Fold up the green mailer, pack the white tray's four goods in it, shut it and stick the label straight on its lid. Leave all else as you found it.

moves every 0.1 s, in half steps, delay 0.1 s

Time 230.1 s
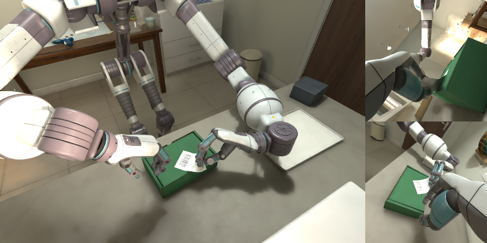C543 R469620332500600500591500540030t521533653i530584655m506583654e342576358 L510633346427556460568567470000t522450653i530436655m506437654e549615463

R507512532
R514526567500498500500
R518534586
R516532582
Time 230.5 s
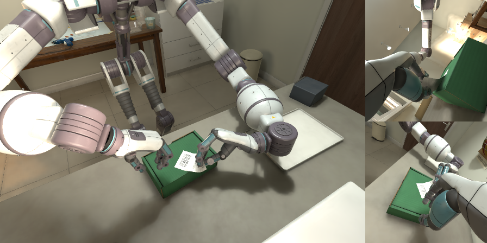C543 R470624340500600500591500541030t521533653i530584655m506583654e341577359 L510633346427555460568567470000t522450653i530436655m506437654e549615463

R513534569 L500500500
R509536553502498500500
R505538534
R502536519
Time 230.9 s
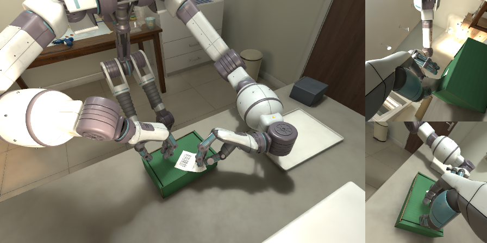C543 R473631353500600500591500542030t521533653i530584655m506583654e340580361 L510633346427555460568567470000t522450653i530436655m506437654e549615463

R500528508
R500518502
R500514500
R500512500
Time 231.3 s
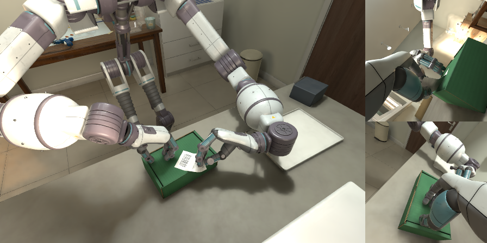C543 R473636355500600500591500542030t521533653i530584655m506583654e340583362 L510633346427555460568567470000t522450653i530436655m506437654e549615463

R500508500
Rm500501500
hold
hold
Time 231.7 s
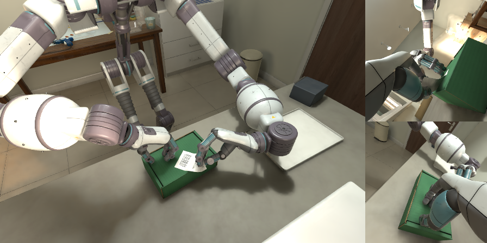C543 R473637355500600500591499542029t521533653i530583655m506582654e340583362 L510633346427555460568567470000t522450653i530436655m506437654e549615463

Rm500502501 L496494501
L493486503
L489482504
Rt500499501 L488482506
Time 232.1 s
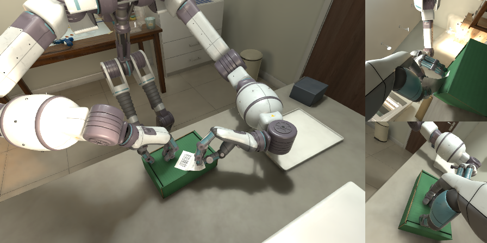C543 R473637355500600501591499542030t521533653i530583655m506583654e340583362 L509631346427556460568567469000t522450653i530436655m506437654e549615463

L487478505
Rm500502501 L487476505
L484476507
Rm500502501 L484478507
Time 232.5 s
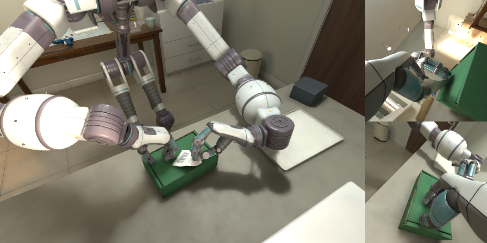C543 R473637355500600500591500542029t521534653i530583655m506583654e340583362 L506626348427556460568567470000t522450653i530436655m506437654e550616465

L484478507
L484476507
Rt500498500 L482476508
L480476508
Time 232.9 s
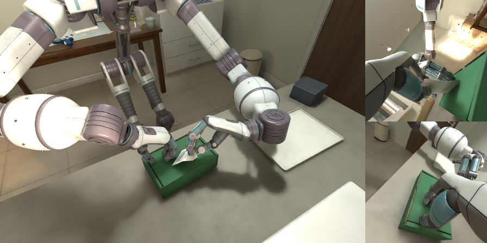C543 R473637355500600500591500542029t521534654i530583655m506583654e340583362 L503621349427556460568567469000t522450653i530436655m506437654e551616467

L480476508
Rt499497500m500503501 L484474507
L489472504
Ri501500500 L491474502
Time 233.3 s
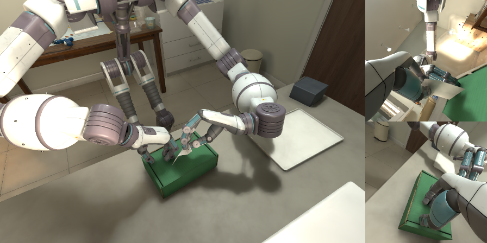C543 R473637355500600500591500542030t521533653i530583655m506583654e340583362 L499616351427556460568567470000t522450653i530436655m506437654e552616468

L496484501
Rt500499500m500503502 L498494502
L500500500500500502500
hold
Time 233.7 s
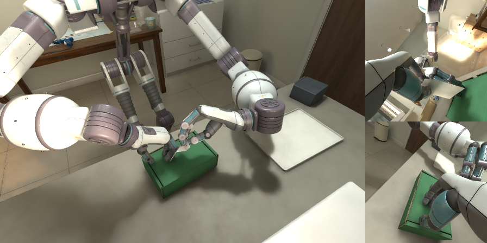C543 R473637355500600500591500542031t521532653i531583655m506583654e340583362 L498613351427556460568567469000t522450653i530436655m506437654e553616469

R498504500i499500500 L500500498
R491498496e490488500 L505496495i498516493m501507496
R479488491t500501500m500504501 L512492494
R466472480 L518492492
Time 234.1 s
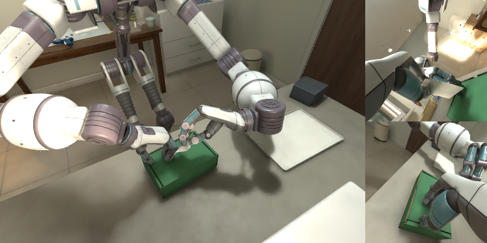C543 R472636354500600500591500542033t521531653i530583655m506585656e339582362 L498613351427555460567567469000t522450653i529436655m506438654e553616468

R458458470500502500500m500499499 L520494492
R455450463500510500500t500501500m500497499 L521498490
R459454464500520500500 L518500492500498498500
R475470474500530500500 L508504500500488498500
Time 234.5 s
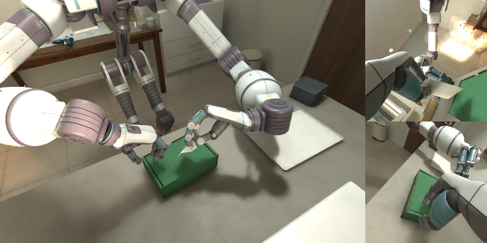C543 R463628348500600500593500538031t521532653i530583655m506585655e333576363 L503612349427555460567567469000t521450653i527436655m506438654e553614467

R492486488500538500500 L498506508500478500500
R502496498500540502500 L491510514500472500500
R504496499500542500500 L488508516500472500500
R504498499500542500500 L488508516498472500500e500538566
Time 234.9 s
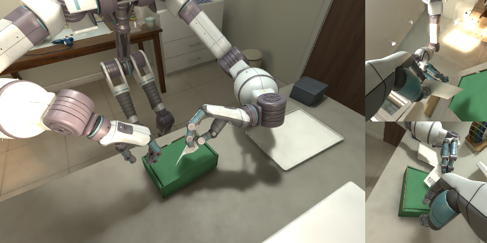C543 R462624346500600500599500512030t521533653i530583655m506584655e327572366 L502613350434556450572567480000t521450653i527436655m506438654e555617474

R505500497498540500500 L487508513498472502500
R505498497498540500500 L487506513500472502500
R504498499498540500500e493494503 L489508514500472502500
R504498499500542500500 L487506513500472500500
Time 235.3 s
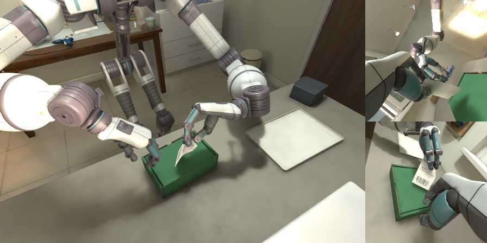C543 R462624345500600500598500482030t521533653i530583655m506584655e324571367 L500614352445556438574567495000t521450653i527436655m506438654e555624487

R503498497500542500500 L487508513500472500500
R505498497498542500500 L487506511498472500500
R505498497498540500500 L487510513498472502500
R504498499500540500500 L487508513500472502500
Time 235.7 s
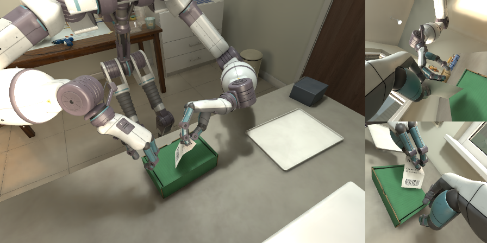C543 R463624344500600500589500454030t521533653i530583655m506584655e325572367 L498616354459556428574566509000t521450653i527436655m506438654e556627498

R504498499500540500500 L489508512500472500500
R504498499498542502500 L487506511498472500500
R505498497498542502500 L485508511498472500500
R504498499500540502500 L485508513500472500500
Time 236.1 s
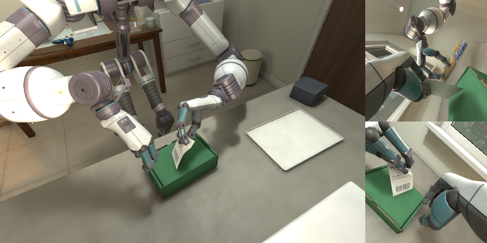C543 R464623344500600500572500430030t521533653i530583655m506584655e328576366 L496617356474556421571567524000t521450653i527436655m506438654e558628508

R505498497500540502500e534522487 L485506511500474500500e479522528
R505500497500540502500 L483504513498474502500e428566529
R504498499500538502500 L485506511500474500500e395588530
R502500500500526500500 L492504506500480500500e420562519
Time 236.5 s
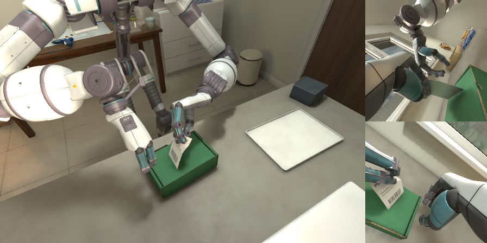C543 R465623343500600500549500413030t521533653i530583655m506584655e335581364 L493619359489555417565567536000t521450653i527436655m506438654e553633514

R502498500 L500502502e461526508
Le489506502
L502502498
hold
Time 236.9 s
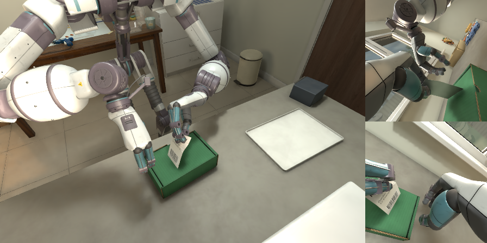C543 R465623343501600500541500409030t521533653i530583655m506584655e338583363 L493619359494555417562567540000t521450653i527436655m506438654e543640516

hold
hold
R498502502
hold
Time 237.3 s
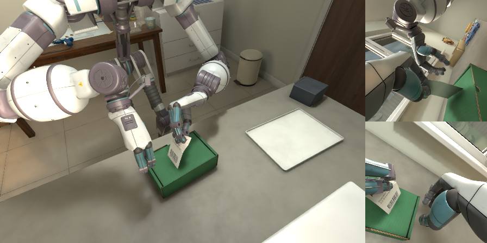C543 R465623343500600500542500409030t521533653i530583655m506584655e338583363 L493619359494555417562567540000t521450653i527436655m506438654e543640516

hold
hold
L497494497502500500500
L493488494505498503500
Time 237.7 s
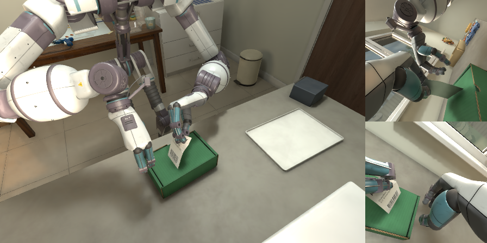C543 R465623343500600500542500409030t521533653i530583655m506584655e338583363 L493619359494556417562567541000t521450653i527436655m506438654e543640516

L488488489509496506500
L485494486512494509500
L483498484514494509500
L485498484512494509500
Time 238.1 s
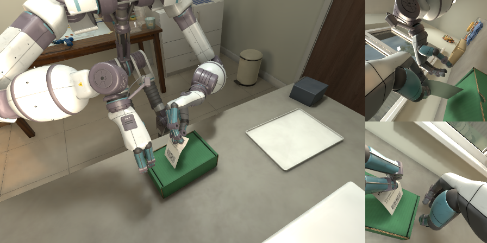C543 R465623343500600500542500409030t521533653i530583655m506584655e338583363 L490618357494561421558567547000t521450653i527436655m506438654e536644512

L490500490
L497500497504498501500
R502500500
L500500500500500500500
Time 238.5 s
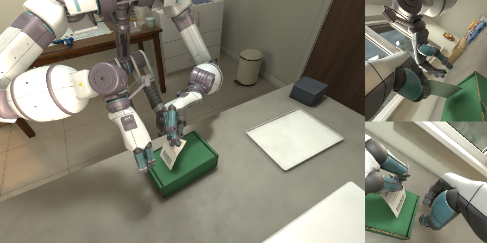C543 R465623343500600500542500409030t521533653i530583655m506584655e338583363 L489618355494565424555566551000t521450653i527436655m506438654e530647508

L500502500
hold
hold
L497506503497500497500e504498509
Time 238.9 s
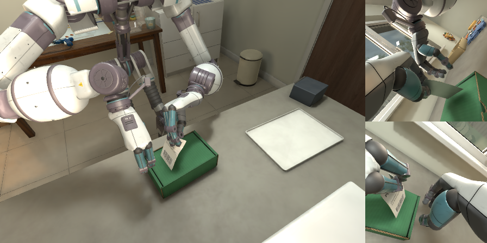C543 R465623343500600500542500409030t521533653i530583655m506584655e338583363 L489618355493564424555566551000t521450653i527436655m506438654e530647508

L496512507493500496500e504500519
L504516509e507500524
L510516508495500503500e511498523
L518516510495500505500e519494527
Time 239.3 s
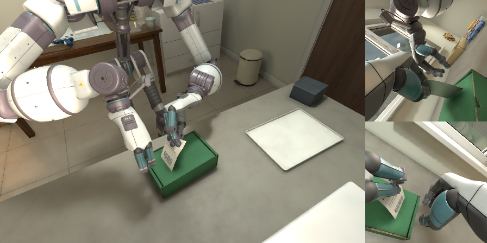C543 R465623343500600500542500409030t521533653i530583655m506584655e338583363 L489620356494562422556567549000t521450653i527436655m506438654e531647511

L522520513496500507500e523490534
L523524515496500509500e529486537
L523528515494500509500e535482537
L519532515493500511500e541478536
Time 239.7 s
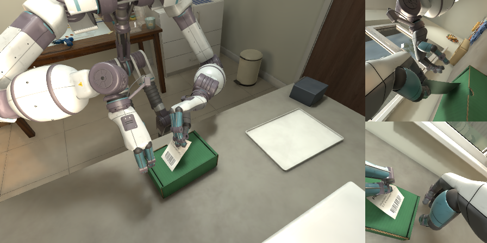C543 R465623343500600500542500409030t521533653i530583655m506584655e338583363 L493624359491559420552572547000t521450653i527436655m506438654e535645517

L516530510492500510500
L512530509493500511500
L509526506494500509500
L503520503494502509500e585436495
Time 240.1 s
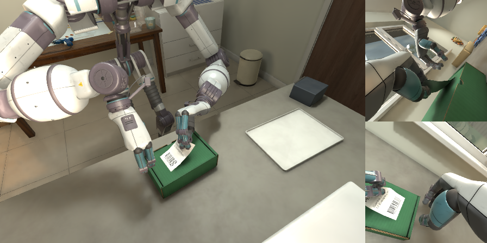C543 R465623343500600500542500409030t521533653i530583655m506584655e338583363 L496630361487554417546577543000t521450653i527436655m506438654e544640524

L505518503494502507500e602418486
L511514505497500503500e572438488
L505508503500500502500e532472495
Le507490497
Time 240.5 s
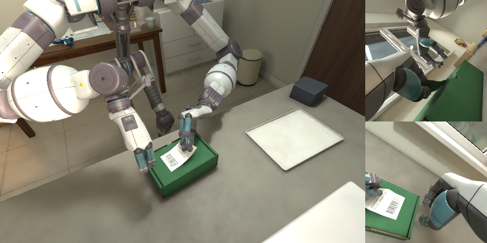C543 R465623343500600500542500409030t521533653i530583655m506584655e338583363 L498634362485551415543581541000t521450653i527436655m506438654e559628523

hold
hold
hold
R533514516
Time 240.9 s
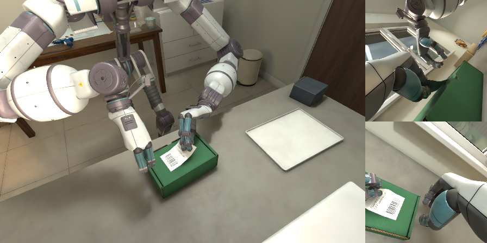C543 R465623343500600500542500409030t521533653i530583655m506584655e338583363 L497633362485551415543581541000t521450653i527436655m506438654e560627522

R567528531
R581540541
R572540535e576546492
R548540525
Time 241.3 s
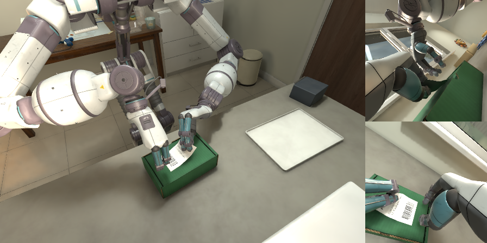C543 R477629349500600501542500409030t521533653i530583655m506584655e349591362 L498633362485551415543581541000t521450653i527436655m506438654e560627522

R524538514
R505530505
R500518502
R500512500
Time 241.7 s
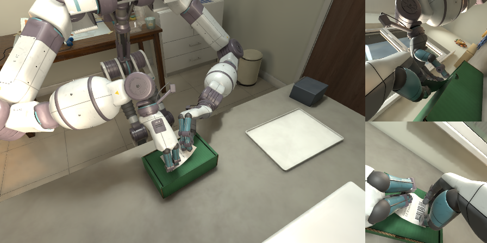C543 R482636352500600500542500409030t521533653i530583655m506584655e356597362 L497633362485551415543581541000t521450653i527436655m506438654e560627522

R500512500
R500512500500498502500
hold
hold
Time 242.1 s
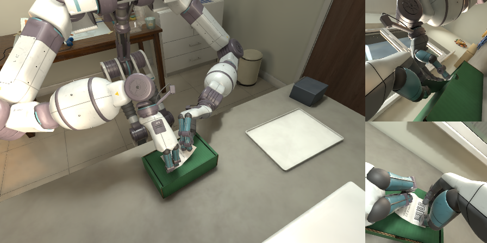C543 R482636352501600499542499409030t521533653i529582654m506583655e355597363 L497633362485551415543581541000t521450653i527436655m506438654e560626522

Ri501502501 Lt503486495i501514495m500505497
Lt501495498i501504498m500502499
R500510502i501503501 L500498500t500501500i500499500m500499500
hold
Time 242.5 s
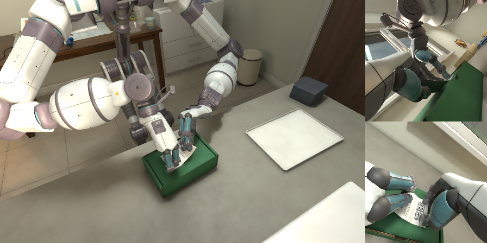C543 R482636352501600499542499409030t521533653i530582654m506583655e355597363 L497633362485551415543581541000t521451653i528436655m506437654e560626522

Lt500501500i499499500m500499500
Ri500503501 Lt500501500m500499500
Ri500504501 Lt500503500i499497500m500497500
Lt500507500i500492500m500490500
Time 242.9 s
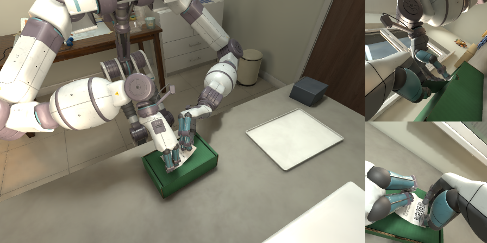C543 R482636352501600499542499409030t521533653i530582654m506583655e355597363 L497633362485551415543581541000t521453653i527434655m506435654e560627522

Lt501512500i501489500m500488500
Lt501516500i502487500m500487500
Lt501515499i502491500m500491500
Ri501504502 L502500500t501511499
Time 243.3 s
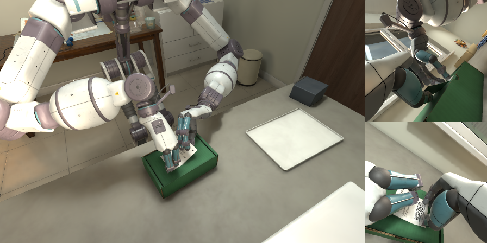C543 R482636352501600499542499409030t521533653i530582654m506583655e355597363 L497633362485551415543581541024t521467653i528422655m506422654e560627522

Ri501505502 Li501498500
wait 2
Ri500506501 Lt500505501
Lt500504502
hold
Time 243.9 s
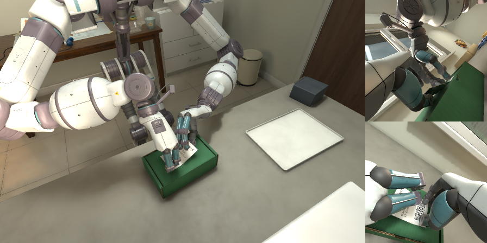C543 R482636352501600499542499409030t521533653i530582655m506583655e355597363 L497632362485550415543581540031t522470652i529419655m506419654e560626522

Ri500506501 Lt500503502
Ri500506501 Lt499503501
Ri500506501 Lt499502501
hold
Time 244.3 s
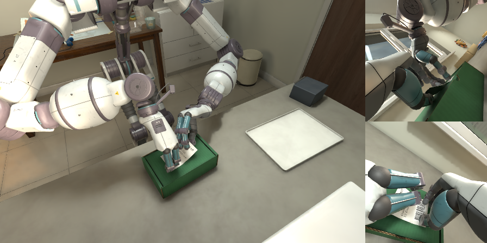C543 R482636352501600499542499409030t521533653i530583655m506583655e355597363 L497632362485551415543581540031t522470653i529419655m506419654e560627522

Lt499502501
Ri500506501 L500500498
L501498496t499502500
L503496497
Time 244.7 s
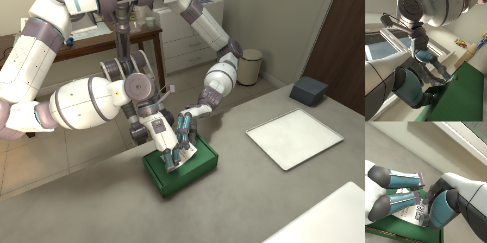C543 R482636352501600499542499409030t521533653i530583654m506583655e355597363 L497632362485551415543581541030t522469654i529419655m506419654e560627523

L503494497
Ri500507501 L502494498t499499500
L502494500
L502496500t499498500
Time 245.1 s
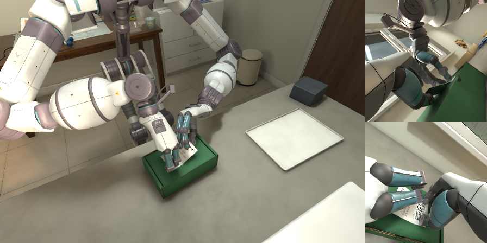C543 R482636352501600499542499409030t521533653i530583654m506583655e355597363 L497631362485551415543581541031t522470654i529419655m506419654e559628522

L502496500
L502496500
Ri500506502 L504496501t498499499
L511496507t498499499
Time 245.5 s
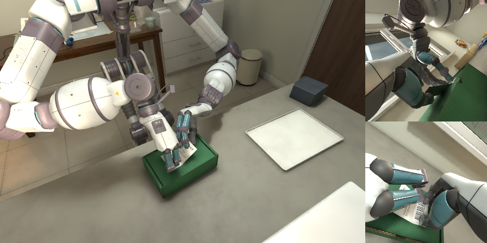C543 R482636352501600499542499409030t521533653i530583654m506583655e355597363 L497630362485551415543581540030t522469654i529419655m506419654e558628523

L522498513t498498499
Ri500507502 L527498516
L526500514t501499500
L524500512t501498500
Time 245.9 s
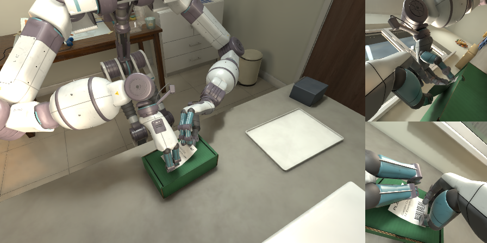C543 R482636352501600499543499409030t521533653i530583655m506583655e355597363 L501630364485551415543581541028t520467653i529419655m506419654e563624525

L526500514
L532494524
L542482534e544444531
Ri500507501 L553466547e550428544
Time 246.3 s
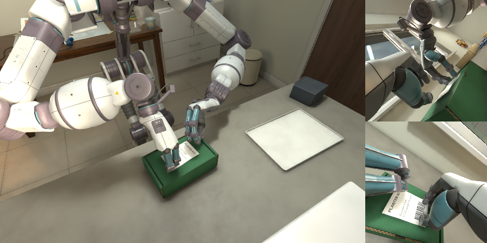C543 R482636352501600499542499409030t521533653i530583655m506583655e355597363 L506629368485551415543581541027t521466653i529419655m506419654e571614527

L559458556
L566448562
L566452564
L566450564
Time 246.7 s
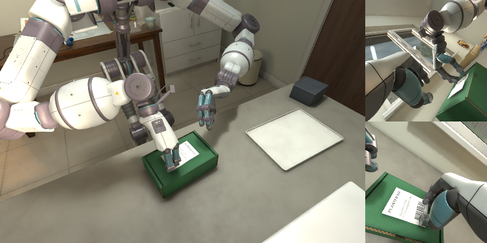C543 R482636352501600499542499409030t521533653i530583655m506583655e355597363 L517620379485551415543581541026t521465653i529419655m506419654e582597538

L561454559
L539470537
L516490512
hold
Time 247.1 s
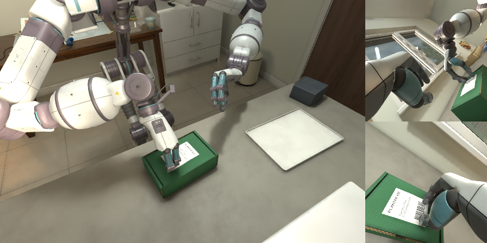C543 R482636352501600499542499409030t521533653i530583655m506583655e355597363 L529611392485551415543581541026t521465653i529419655m506419654e588578549

L501502496
hold
R498512500494502499500
R498512502487502495500
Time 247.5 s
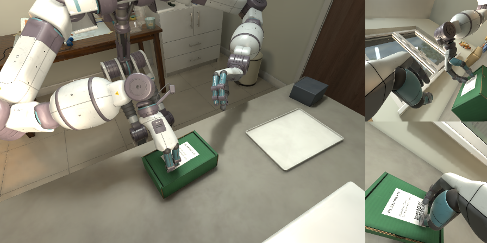C543 R482636352501600499542499409030t521533653i530583655m506583655e355597363 L529611392485551415543581541026t521465653i529419655m506419654e588578549

R505510505
R512512509496500499500i500499500
R518512510i500495499
R520512511t505499501i500494499
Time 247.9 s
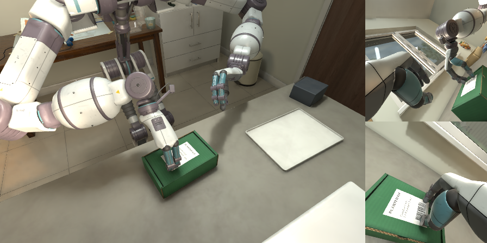C543 R483636353504600493542492409032t517533653i530589656m506583655e355599364 L529611392485551415543581541026t521465653i529419655m506419654e588578549

R524512514
R525512516t507498502e527512498
R527512516t508497502
R527512516t509496502
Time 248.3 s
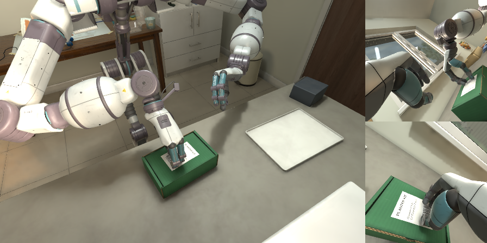C543 R487636356503600493542493410028t517535652i530583655m506583655e360601363 L529611391485551415543581541026t521465653i529419655m506419654e588578549

R527512518t509496501
R527514516t509496501
R529514519t508495501
R527514518t508495501
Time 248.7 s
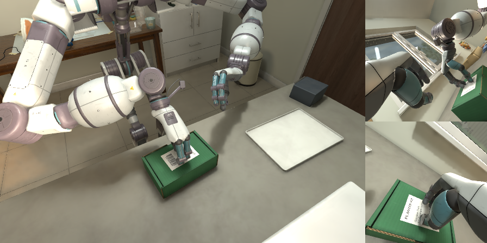C543 R492636359503600493542493410028t520535653i530583655m506583655e366603363 L529611391485551415543581541026t521465653i529419655m506419654e588578549

R527514518t508495501
R527514516e531510501
R529514517t507495501
R527514516t506495501
